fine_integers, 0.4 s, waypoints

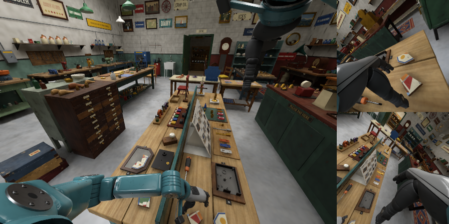R 484 46 589, 0 0 -100, 100 0 0, 96, tips 15 -12 123, 21 106 124, 4 106 125. L 385 95 64, 0 0 -100, -77 64 0, 90, tips 15 6 124, 21 -99 126, 4 -100 126. Base. Camera 108 50 663, 74 48 -47, 55 -84 0
48371,4594,58861,22220,22206,-15,9600,1501,-1201,12307,2122,10562,12426,403,10631,12533,38506,9536,6404,-13328,28432,73,9031,1525,583,12447,2131,-9932,12590,399,-9964,12556,0,0,0

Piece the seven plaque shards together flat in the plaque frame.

48375,4579,58859,22223,22209,-12,9600,1500,-1198,12309,2123,10560,12426,403,10630,12534,38411,9495,5774,-13351,28414,36,8890,1524,335,12446,2128,-9779,12591,400,-9765,12553,1,-1,0
